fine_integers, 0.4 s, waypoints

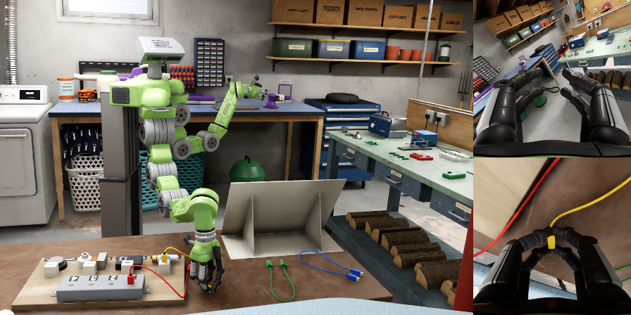R 324 -667 24, 7 -6 -100, 63 77 0, 0, tips 18 -5 145, 18 5 145, -18 7 147, -18 -8 146. L 496 640 458, 54 83 -10, 71 -52 -48, 29, tips 18 23 147, 18 -23 146, -18 -23 146, -18 23 146. Base. Camera 414 -1797 726, -2 97 -26, 100 3 4
32389,-66735,2381,10276,28792,-435,0,1836,-463,14487,1842,527,14520,-1842,681,14686,-1842,-826,14622,49607,64017,45827,-17743,-4484,-12117,2938,1842,2278,14668,1842,-2259,14626,-1842,-2259,14626,-1842,2263,14625,0,0,0

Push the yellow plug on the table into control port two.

32482,-66706,1507,10263,28767,-461,4,1837,1537,13287,1842,-2574,12420,-1842,-2719,12286,-1842,2473,12422,49590,64104,45789,-17747,-4491,-12118,2938,1842,2278,14668,1842,-2259,14626,-1842,-2259,14626,-1842,2263,14625,-3,10,3
